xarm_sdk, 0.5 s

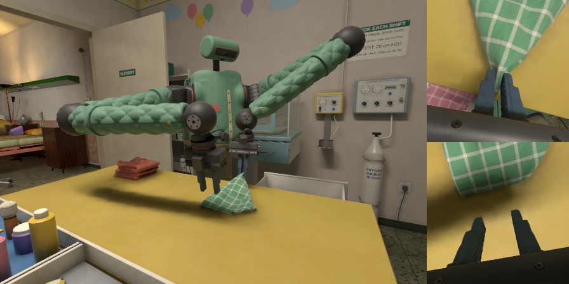R 740 -186 912, -14 13 -98, 67 74 0, 36. L 549 -15 886, 14 -11 -98, -61 -80 0, 10. Base. Camera 1330 -298 1143, -97 20 -16, 21 98 -2
right.set_servo_cartesian([739.6, -186.2, 912.4, 179.9, -10.8, 137.6])
right.set_gripper_position(276)
left.set_servo_cartesian([549.1, -14.6, 886.4, 179.8, -10.0, -37.3])
left.set_gripper_position(73)
base.move(0.0, 0.0, 0.0)

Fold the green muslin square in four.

right.set_servo_cartesian([713.9, -173.3, 890.5, 179.9, -10.8, 138.1])
right.set_gripper_position(299)
left.set_servo_cartesian([549.0, -14.6, 886.3, 179.8, -9.9, -37.3])
left.set_gripper_position(43)
